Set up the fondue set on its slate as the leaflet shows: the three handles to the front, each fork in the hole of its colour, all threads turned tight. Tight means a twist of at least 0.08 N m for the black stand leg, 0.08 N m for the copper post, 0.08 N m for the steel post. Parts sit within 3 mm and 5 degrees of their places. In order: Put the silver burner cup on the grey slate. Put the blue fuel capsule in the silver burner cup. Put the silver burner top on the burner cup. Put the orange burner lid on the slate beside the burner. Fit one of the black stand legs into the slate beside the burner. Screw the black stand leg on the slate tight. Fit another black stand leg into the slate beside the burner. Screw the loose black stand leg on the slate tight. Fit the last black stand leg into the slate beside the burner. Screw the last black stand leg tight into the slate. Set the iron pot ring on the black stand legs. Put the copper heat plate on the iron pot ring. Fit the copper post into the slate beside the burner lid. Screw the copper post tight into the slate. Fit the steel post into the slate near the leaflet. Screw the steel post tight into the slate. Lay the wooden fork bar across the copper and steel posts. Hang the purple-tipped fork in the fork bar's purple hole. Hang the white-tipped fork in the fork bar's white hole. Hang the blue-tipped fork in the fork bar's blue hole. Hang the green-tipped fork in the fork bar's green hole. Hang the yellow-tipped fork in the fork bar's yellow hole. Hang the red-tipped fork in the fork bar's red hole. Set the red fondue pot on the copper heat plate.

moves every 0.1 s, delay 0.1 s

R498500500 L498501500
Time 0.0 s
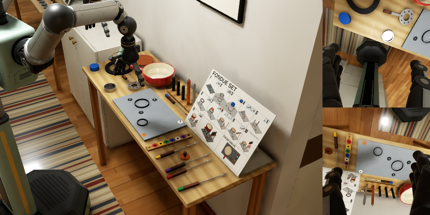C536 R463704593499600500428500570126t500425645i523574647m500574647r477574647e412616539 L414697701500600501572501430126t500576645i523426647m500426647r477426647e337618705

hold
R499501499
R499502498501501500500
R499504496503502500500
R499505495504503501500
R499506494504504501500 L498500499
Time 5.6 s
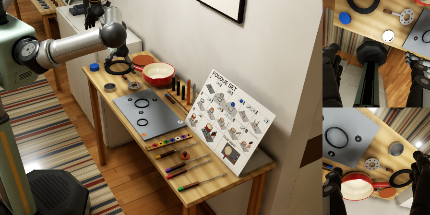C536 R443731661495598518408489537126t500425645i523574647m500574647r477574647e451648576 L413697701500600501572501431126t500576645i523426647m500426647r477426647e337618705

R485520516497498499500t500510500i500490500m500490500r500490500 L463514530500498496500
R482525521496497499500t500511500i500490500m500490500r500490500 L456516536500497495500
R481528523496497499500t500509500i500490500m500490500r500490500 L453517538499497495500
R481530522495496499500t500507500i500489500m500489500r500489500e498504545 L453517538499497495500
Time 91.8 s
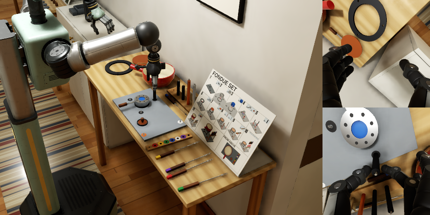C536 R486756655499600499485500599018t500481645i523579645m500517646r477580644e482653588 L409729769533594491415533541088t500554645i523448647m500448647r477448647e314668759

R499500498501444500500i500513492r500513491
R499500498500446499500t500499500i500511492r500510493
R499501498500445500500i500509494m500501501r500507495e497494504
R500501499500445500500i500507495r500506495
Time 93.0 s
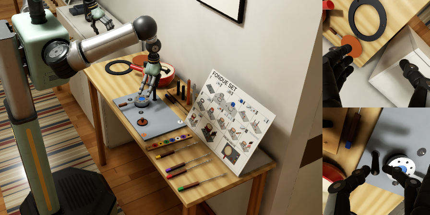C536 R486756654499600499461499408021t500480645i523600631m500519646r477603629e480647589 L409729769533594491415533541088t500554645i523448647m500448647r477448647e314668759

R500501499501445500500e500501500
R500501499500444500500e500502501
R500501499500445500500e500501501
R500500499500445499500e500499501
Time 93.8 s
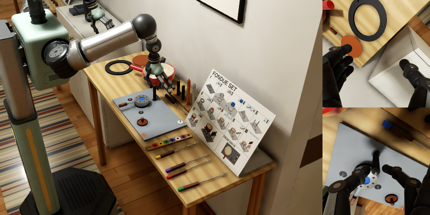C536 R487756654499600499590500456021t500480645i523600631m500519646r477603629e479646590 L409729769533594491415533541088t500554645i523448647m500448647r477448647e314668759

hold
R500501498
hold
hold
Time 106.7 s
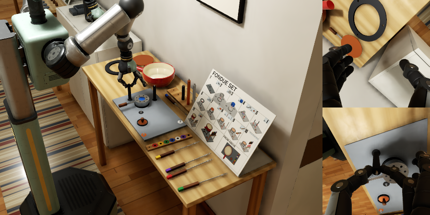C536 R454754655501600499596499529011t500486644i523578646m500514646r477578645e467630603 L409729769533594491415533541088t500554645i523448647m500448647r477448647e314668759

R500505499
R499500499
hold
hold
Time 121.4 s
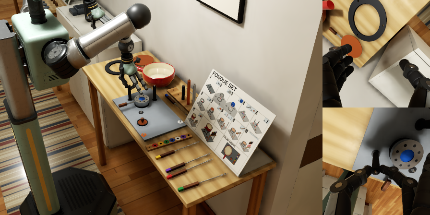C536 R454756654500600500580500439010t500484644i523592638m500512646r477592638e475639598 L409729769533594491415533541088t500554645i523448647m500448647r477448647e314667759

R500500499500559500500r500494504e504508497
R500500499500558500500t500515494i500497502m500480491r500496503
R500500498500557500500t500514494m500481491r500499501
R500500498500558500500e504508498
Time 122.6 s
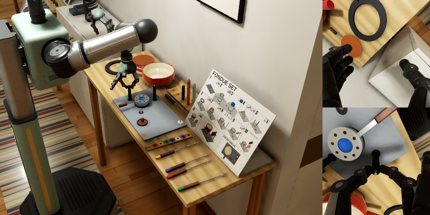C536 R454756655500600500401500512010t500484644i523587641m500512646r477587641e481653594 L409729769533594491415533541088t500554645i523448647m500448647r477448647e314667759

R499500497500559500500e499499501
R499501497500558500500e498494502
R499501497500557500500
R499500498500558500500e501503500
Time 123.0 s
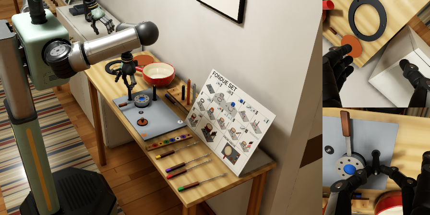C536 R454756655500600500445500584010t500485644i523587641m500513646r477587641e481654594 L409729769533594491415533541088t500554645i523448647m500448647r477448647e314668759

R499501498500558501500e499495500
R499501498500556501500e498494501
R499500498500545500500
R499500498500531500500
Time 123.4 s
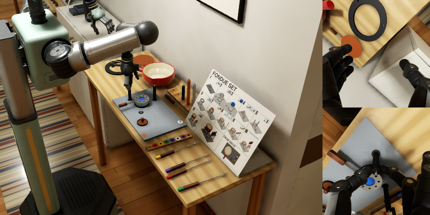C536 R454756655500600500528500596010t500485644i523587641m500513646r477587641e481654594 L409729769533594491415533541088t500554645i523448647m500448647r477448647e314668759

R499501498500516500500
hold
Rt500507497m500489496r500501499
R499500498500500500500t500506498m500491497
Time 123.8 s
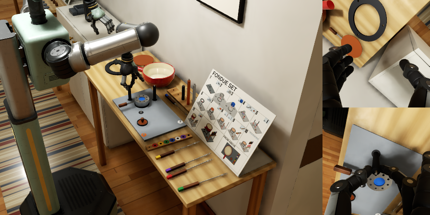C536 R454756655500600499555500584010t500485644i523587641m500513646r477587641e482656593 L409729769533594491415533541088t500554645i523448647m500448647r477448647e314668759

Rt500507497m500489496
Rt500506498m500490496
R499500499t500502499m500496499r500502499
R499500499501498500500t500499500m500500499
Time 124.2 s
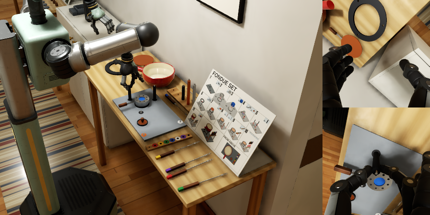C536 R454756655500600499555500584011t500484644i523587641m500513646r477584643e482656593 L409729769533594491415533541088t500554645i523448647m500448647r477448647e314668759

R499500499501489500500m500501500
R499500499500477500500t500499500e498492502
R499500499500462500500t500499500m500501500
R499500499500450500500t500497500i500501499m500502500r500501499
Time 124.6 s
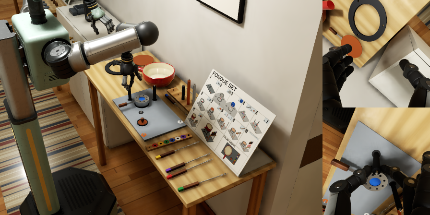C536 R454755655500600500533500594015t500483645i523587641m500515647r477586642e481655593 L409729769533594491415533541088t500554645i523448647m500448647r477448647e314668759

R499501498500443499500e496488502
R500501498500443499500i500503498m500502500r500503498
R499500499500442500500i500509494r500510493
R499500499499443500500i500511492m500501500r500515489e496488503
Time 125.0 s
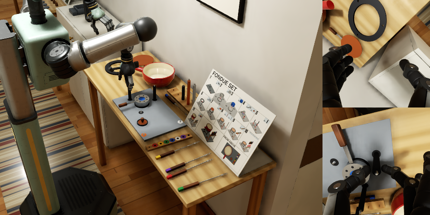C536 R454755655500600500452500588019t500481645i523589640m500517647r477585643e480651594 L409729769533594491415533541088t500554645i523448647m500448647r477448647e314668759

R500501499500443499500m500501500r500512491
R500501499500443499500i500505496r500508494e494487504
R499501498500443500500i500504497
R499500498500443500500i500504496r500504497
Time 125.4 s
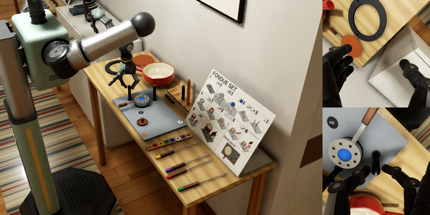C536 R454755655500600500402500521020t500480645i523598633m500518647r477595636e478646596 L409729769533594491415533541088t500554645i523448647m500448647r477448647e314668759

R500501498500443500500i500504496r500504497e494487504
R500501499500443499500r500504497
R500500499500444499500r500504496
R500500498500442500500r500504496
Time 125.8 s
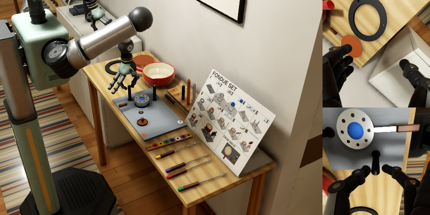C536 R454756654500600500414500449020t500480645i523599633m500518647r477598633e476641597 L409729769533594491415533541088t500554645i523448647m500448647r477448647e314667759

R500501498500443500500e492487504
R500501498500443500500
R500500499500444499500
R500500499500443499500
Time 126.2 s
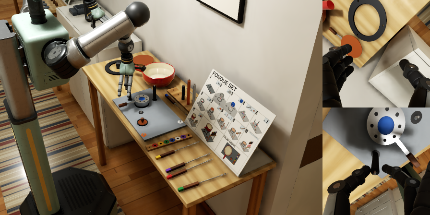C536 R454755654500600500494500400020t500480645i523599633m500518647r477602629e473637599 L409729769533594491415533541088t500554645i523448647m500448647r477448647e314668759

R500501498500443500500e499499500
R500501499500443500500
R500501499500443500500e501501499
R500500499500444499500e501501499
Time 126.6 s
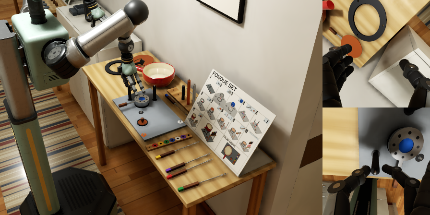C536 R454756654500600500563500422020t500480645i523599633m500518647r477602629e472635600 L409729769533594491415533541088t500554645i523448647m500448647r477448647e314668759

R500501499500455500500
R500501499500469500500
R499500499500484500500
R499500499
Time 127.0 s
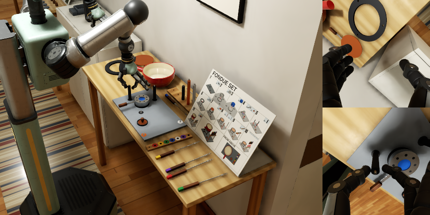C536 R454755654500600500598500481020t500480645i523599633m500518647r477602629e472635600 L409729769533594491415533541088t500554645i523448647m500448647r477448647e314668759

hold
hold
R500502498t500503501m500496500
Rt500504501m500495500
R500502499t500504500m500495500
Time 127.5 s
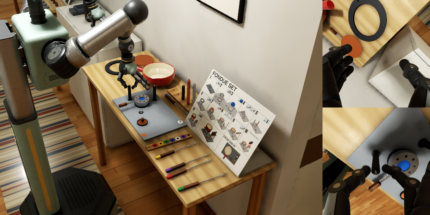C536 R454756654500600500599500483020t500481645i523599633m500518647r477602629e472635600 L409729769533594491415533541088t500554645i523448647m500448647r477448647e314668759

R500501499500502499500t500503499i500504497m500496499
R500501499500511499500t500507497i500502499m500490496r500497503
R500501499500523500500t500511495i500497502m500484492r500494505
R500501498501538500500i500493506m500485493r500494505
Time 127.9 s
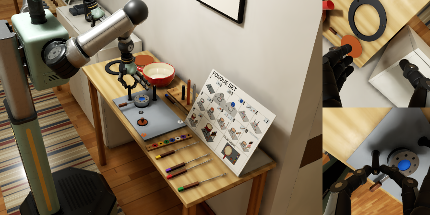C536 R454756654501600499597499476013t500483645i523601631m500513646r477602629e472635600 L409729769533594491415533541088t500554645i523448647m500448647r477448647e314668759

R500501498501550500500t500512495i500492506m500483493r500494505e505507496
R500500498500556500500i500495503r500494505
R500500499500557500500t500515494i500496502m500480491r500493505
R500501499501558500500i500495503m500481491r500493505e506509495
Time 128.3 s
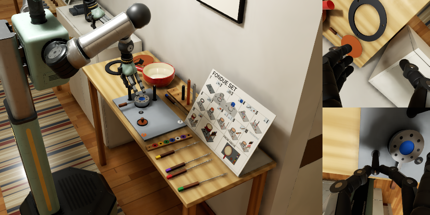C536 R454756654500600500568500427010t500484644i523592638m500512646r477596635e474639599 L409729769533594491415533541088t500554645i523448647m500448647r477448647e314667759

R500500498501558500500t500514494i500493504r500493504
R500500498500557500500t500513495i500493504m500483492r500493504
R500501498500557500500i500494503e504509497
R500501498500557500500t500512495i500495502m500484493r500494503
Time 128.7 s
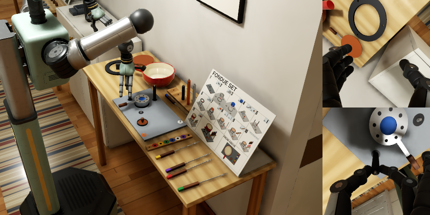C536 R453756654500600500478500402010t500484644i523585642m500512646r477586641e477644597 L409729769533594491415533541088t500554645i523448647m500448647r477448647e314667759

R500500498500557500500i500496502
R501501498500557500500i500496502r500496502e504508498
R500501498500557500500r500496502
R500501498500556500500m500484493
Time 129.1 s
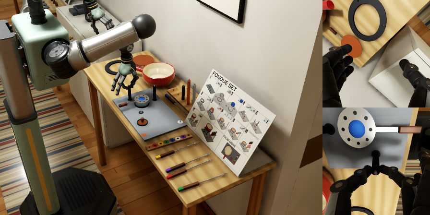C536 R453756655500600499412500453010t500484644i523579644m500512646r477581644e479648596 L409729769533594491415533541088t500554645i523448647m500448647r477448647e314668759

R500501497501558500500t500511496e503508497
R500501497500557500500
R500501497500557500500
R500501497500557500500e502508499
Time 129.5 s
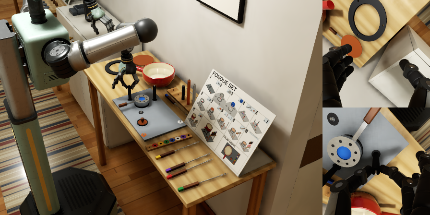C536 R454756655500600500403500526010t500484644i523578645m500512646r477578645e481653594 L409729769533594491415533541088t500554645i523448647m500448647r477448647e314667759

R500501497500557500500
R499501497500556500500e499498501
R499501498500557500500t500510496m500485493e498493502
R499501498500557500500
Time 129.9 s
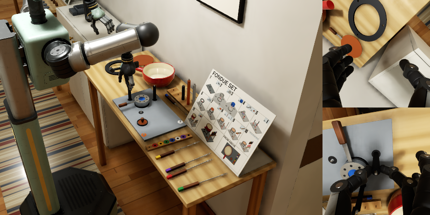C536 R454756655500600500456500590010t500485644i523578645m500513646r477578645e482655594 L409729769533594491415533541088t500554645i523448647m500448647r477448647e314668759

R499501498500555500500m500485494
R500501498500544500500e501505500
R500501498500530500500m500483493
R499501498500517500500
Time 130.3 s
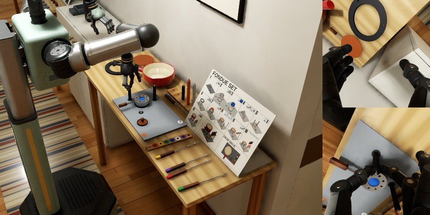C536 R454756655500600499541501591011t500485644i523578645m500513646r477578645e482657594 L409729769533594491415533541088t500554645i523448647m500448647r477448647e314668759

Rt500509496m500486494r500499500
Rt500505498i500499500m500491497
Rt500504499i500501499m500493498r500501499
Rt500503499m500495498
R499500499t500501499i500501500m500498499r500501500
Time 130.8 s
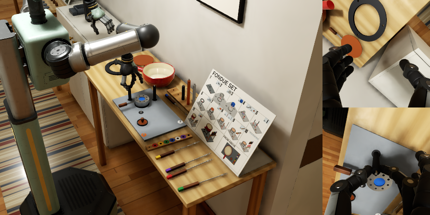C536 R454756655500600499555501584011t500484645i523578645m500513646r477578645e482658593 L409729769533594491415533541088t500554645i523448647m500448647r477448647e314668759

R499500499500498500500t500500499m500499500r500499501
R499500499501489500500m500500499r500499501
R499500499501477500500t500499500
R499500499500463500500t500499500m500501499e497491503
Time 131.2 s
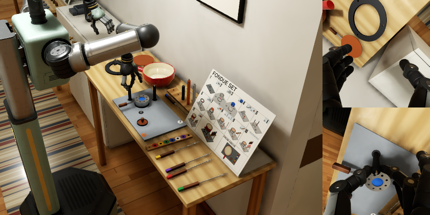C536 R454756655500600499548500587014t500483644i523579645m500515647r477578645e482657593 L409729769533594491415533541088t500554645i523448647m500448647r477448647e314668759

R499500499499451500500t500497500m500502500
R500500499500446500500
R500501498500445500500t500499500e496489502
R500501498500445499500t500499500i500511494m500502500r500511494
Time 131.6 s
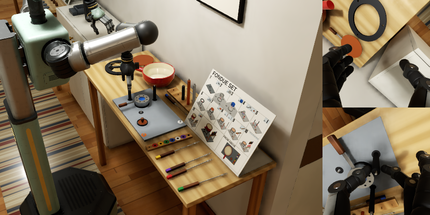C536 R454756655500600499473500596018t500481644i523578645m500516646r477578645e481654594 L409729769533594491415533541088t500554645i523448647m500448647r477448647e314668759

R499500498500445500500i500516490r500514492
R499501498500445500500i500518488r500514492e496489503
R499501499500445500500i500513491m500501501r500513491
R499501499500445500500i500509494r500512491
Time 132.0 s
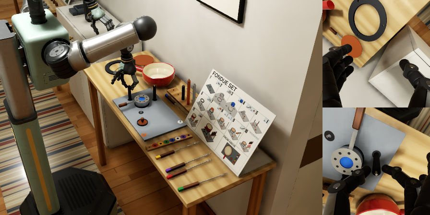C536 R454756654500600500411500546020t500481644i523594636m500518646r477591638e480650595 L409729769533594491415533541088t500554645i523448647m500448647r477448647e314668759

R500500498500445500500i500506496e495489502
R500501498500445500500i500504497r500506495
R500500498500445499500t500499501
R500501498500445499500e494487504
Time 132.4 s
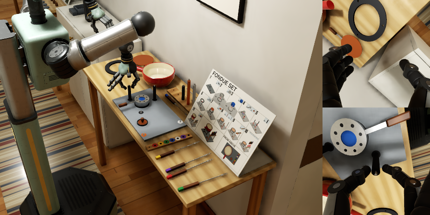C536 R454756654500600500406500465021t500481644i523602630m500519647r477601630e478646596 L409729769533594491415533541088t500554645i523448647m500448647r477448647e314668759

R500501499500445500500
R500501499499445500500
R500500499500445500500e493488504
R500500499500444500500
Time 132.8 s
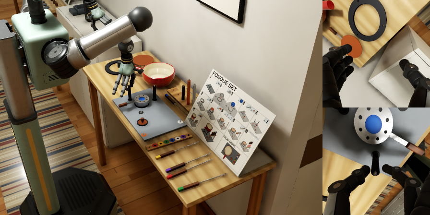C536 R454756654500600499462499408022t500479645i523602629m500519647r477602629e476641598 L409729769533594491415533541088t500554645i523448647m500448647r477448647e314667759

R500501498500445500500
R500501498500446500500
R500501499500445500500e491488506
R500500499500445499500e496495502
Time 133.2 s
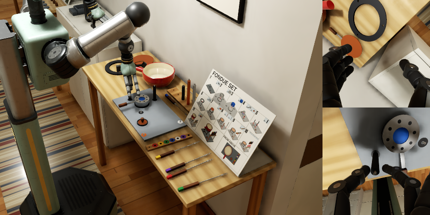C536 R454756654500600499542499409022t500479645i523602629m500519647r477602629e473637599 L409729769533594491415533541088t500554645i523448647m500448647r477448647e314667759

R500500499500445499500
R500501499500444500500
R500501499500447500500e501501499
R500500499500458500500
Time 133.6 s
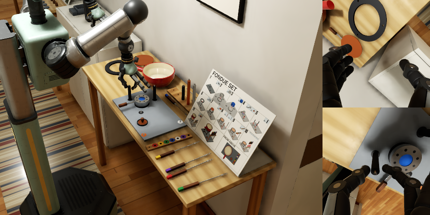C536 R454756654500600500595499470022t500479645i523602629m500519647r477602629e471635601 L409729769533594491415533541088t500554645i523448647m500448647r477448647e314668759

R500501499500469500500
R500501499500483500500
hold
hold
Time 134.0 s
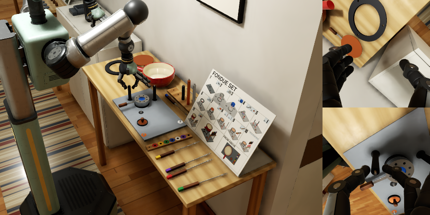C536 R454756655500600500600500508022t500479645i523602629m500519647r477602629e472635600 L409729769533594491415533541088t500554645i523448647m500448647r477448647e314668759

hold
R499501498t500504500m500496500
Rt500506500m500494500
hold
R499500499499502500500t500506500m500494500
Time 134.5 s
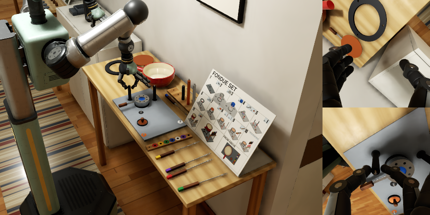C536 R454756654500600500600500508015t500483645i523602629m500515647r477602629e472635600 L409729769533594491415533541088t500554645i523448647m500448647r477448647e314668759

R500500499500511500500t500505498m500493497
R500501498500523500500t500512494i500497502m500481491r500495504
R500501498500538500500t500519490i500494505m500472484r500494505
R500501498500549500500t500520490i500494505m500472484r500494505
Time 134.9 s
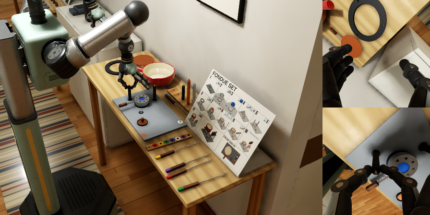C536 R454756654500600499599500483011t500484645i523601631m500513647r477600631e472636600 L409729769533594491415533541088t500554645i523448647m500448647r477448647e314668759

R500500498501553499500t500521490i500494505m500470484r500494505
R500500498501555499500i500494505r500494505
R500500498500556500500i500493505r500493505e505508496
R500500498500556500500i500493505r500493504
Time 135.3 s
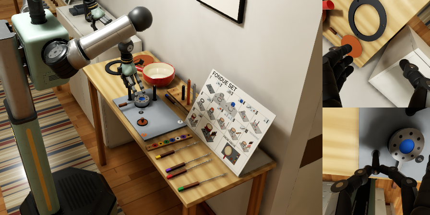C536 R454756654500600499557499418009t500485645i523594637m500512646r477594637e476641598 L409729769533594491415533541088t500554645i523448647m500448647r477448647e314668759

R500500498500555500500
R500500498501556500500i500496502r500494503e504508497
R500500498500556499500i500498501r500493504
R500500497500555499500
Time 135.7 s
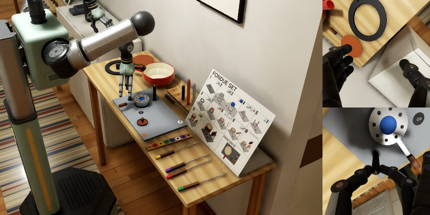C536 R453756655500600499477499403009t500485645i523587641m500512646r477586641e478645596 L409729769533594491415533541088t500554645i523448647m500448647r477448647e314667759

R500500497500554500500i500497502r500493503
R500500497500555500500e503507497
R500500497500556500500
R500500497500554499500
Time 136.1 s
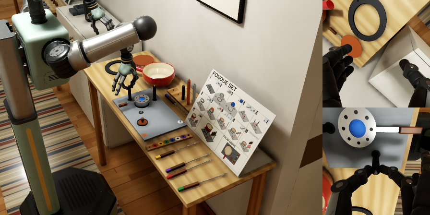C536 R453756655500600499413500450009t500485645i523585643m500512646r477578645e480650595 L409729769533594491415533541088t500554645i523448647m500448647r477448647e314668759

R500500497500555499500i500500499e503507498
R500501497501555500500
R499500497500555500500i500500499e503506497
R499500497500552500500i500496502
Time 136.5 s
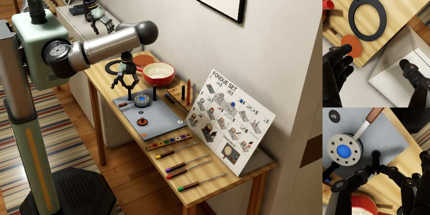C536 R454756655500600500405500530009t500485645i523583643m500512646r477578645e481654594 L409729769533594491415533541088t500554645i523448647m500448647r477448647e314668759

R499501497500543500500i500494503m500470483e499500502
R499500497500532500500e497490502
R499500497500526500500
R499500497500524500500e499496500
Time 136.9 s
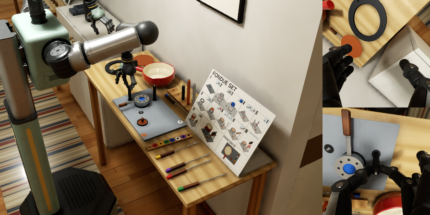C536 R454756655500600499438501579009t500485645i523578645m500512646r477578645e481654594 L409729769533594491415533541088t500554645i523448647m500448647r477448647e314668759

R499500497500523500500
R499500497500523500500
R499500497500523500500
R499500497500523500500
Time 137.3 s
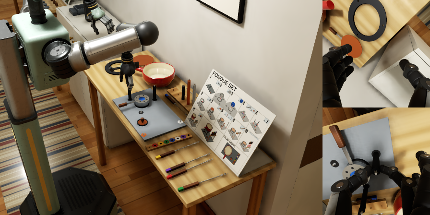C536 R454756655500600500465500594009t500485645i523578645m500512646r477578645e481655594 L409729769533594491415533541088t500554645i523448647m500448647r477448647e314668759

R499500498500524500500
R499500498500522500500e498494502
R498500498500514500500
hold
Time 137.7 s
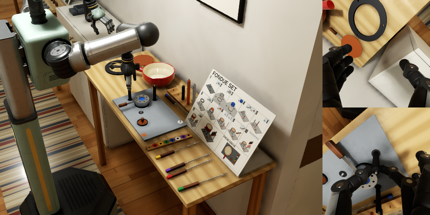C536 R455756655500600500501500600009t500486645i523578645m500512646r477578645e482656594 L409729769532594491415533541088t500554645i523448647m500448647r477448647e314668759

hold
Rt500515493m500477488
Rt500505498m500492497
R496499498t500499500m500500501
Rm500501500
Rt500499500
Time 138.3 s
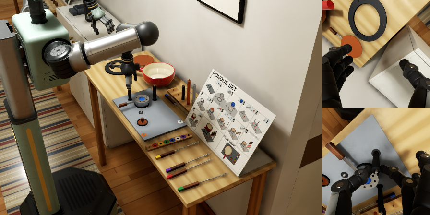C536 R454756655500600500503500600011t500485645i523578645m500514647r477578645e481655594 L409729769533594491415533541088t500554645i523448647m500448647r477448647e314668759

R498499499t500499500m500500499
R499491499t500497500i500502499m500502499r500502499
R501483499t500493500i500509495m500506499r500509496
R507481498500499500500t500492499i500515491m500508499r500513493e495480495
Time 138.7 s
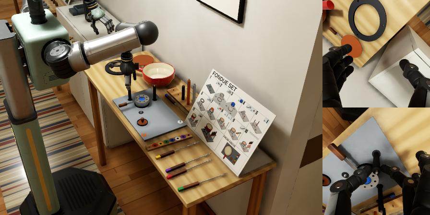C536 R454754655500600499503501600015t500483645i523578645m500516647r477578645e481654594 L409729769533594491415533541088t500554645i523448647m500448647r477448647e314668759

R515485498500496500500t500494500i500516490m500506500r500517490e495481493
R532490499500486500500t500497500i500516490r500515490e498487488
R547495498500475500500i500511492r500512491e499493488
R555496498500465500500i500507495r500507494e499492490
